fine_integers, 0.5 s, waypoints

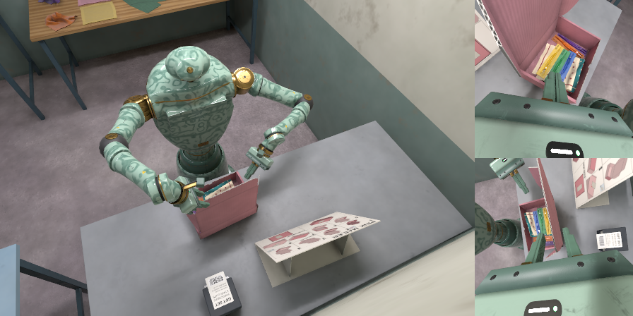R 602 -119 1166, -5 52 -85, 100 8 -1, 35. L 475 111 969, 30 -68 -67, -91 -40 1, 0. Base. Camera 1017 -169 2039, -51 21 -84, 38 93 1
60211,-11861,116589,-18214,-19716,-5129,3516,47488,11093,96936,21114,-13699,9384,17,0,0,0

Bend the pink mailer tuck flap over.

60379,-10433,114441,-18267,-19714,-5172,3216,47497,11076,96970,21135,-13707,9401,509,4,9,-4
